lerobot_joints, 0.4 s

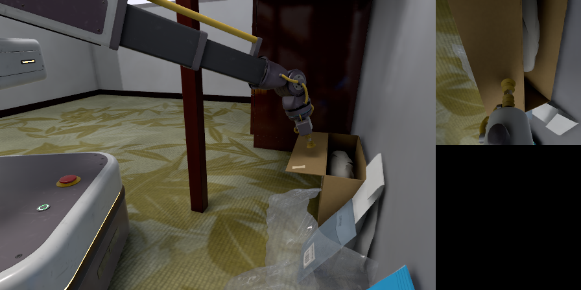R joints -18 71 142 145 -13 -51 -49, 810 212 241, 38 -6 -92, 88 -28 38, 40. Torso joints 175. Camera 509 -476 526, 4 93 -36, 100 -6 -3
{"j1.pos": -18.0, "j2.pos": 70.5, "j3.pos": 141.8, "j4.pos": 144.6, "j5.pos": -12.7, "j6.pos": -50.8, "j7.pos": -48.6, "grip.pos": 100, "t1.pos": 175.3}

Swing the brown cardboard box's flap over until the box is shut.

{"j1.pos": -21.4, "j2.pos": 62.5, "j3.pos": 94.1, "j4.pos": 96.8, "j5.pos": -37.6, "j6.pos": -31.4, "j7.pos": -24.4, "grip.pos": 100, "t1.pos": 175.3}
